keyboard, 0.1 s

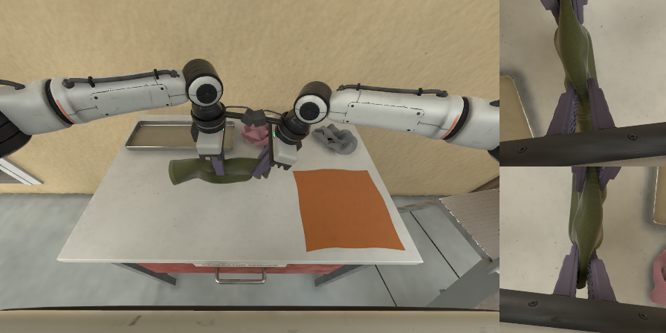R 22 447 337, -37 92 9, 3 -8 100, 13. L -83 432 334, 0 100 6, -1 6 -100, 17. Base. Head 0 52. Camera 1332, 0 79 62, 100 0 0

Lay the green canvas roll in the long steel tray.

R> a8 r1 w3 i1 j1 x7 L> a8 r2 w3 i1 x7
